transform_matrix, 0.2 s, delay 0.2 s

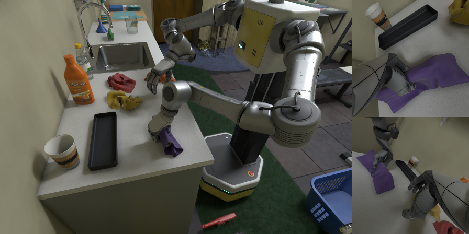R 578 16 1022, 18 11 -98, 86 47 21, 60, tips 12 13 134, 25 89 136, 6 89 135, -12 89 131. L 611 242 939, -33 -10 -94, -94 -8 34, 3, tips 17 -39 134, 25 -58 136, 6 -58 135, -11 -57 131. Base. Camera 727 755 1505, -23 -72 -66, -96 28 3
right matrix: -0.478 0.860 0.181 0.578 0.878 0.466 0.106 0.016 0.007 0.209 -0.978 1.022; gripper: 0.060; thumb: 0.012 0.013 0.134; index: 0.025 0.089 0.136; middle: 0.006 0.089 0.135; ring: -0.012 0.089 0.131
left matrix: 0.106 -0.939 -0.328 0.611 -0.992 -0.078 -0.098 0.242 0.066 0.336 -0.940 0.939; gripper: 0.003; thumb: 0.017 -0.039 0.134; index: 0.025 -0.058 0.136; middle: 0.006 -0.058 0.135; ring: -0.011 -0.057 0.131
base: 0.000 0.000 0.000

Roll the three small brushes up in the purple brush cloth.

right matrix: -0.478 0.860 0.181 0.578 0.878 0.466 0.106 0.016 0.007 0.210 -0.978 1.023; thumb: 0.013 0.013 0.134; ring: -0.012 0.088 0.131
left matrix: 0.101 -0.966 -0.237 0.611 -0.994 -0.087 -0.071 0.242 0.048 0.243 -0.969 0.940; gripper: 0.032; thumb: 0.015 -0.027 0.135; index: 0.025 -0.075 0.135; middle: 0.007 -0.074 0.135; ring: -0.012 -0.074 0.131
